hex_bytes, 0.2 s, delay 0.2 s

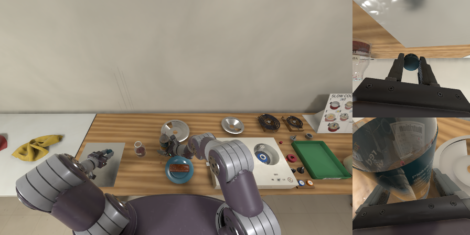R -81 850 489, -69 54 48, 57 0 82, 94. L -424 820 424, 22 61 77, -93 -12 36, 33. Base. Head 0 49. Camera 894, 0 75 66, 100 0 0

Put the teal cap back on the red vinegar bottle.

8008008008008008006AF75180478581480B7B9B59800800800800800
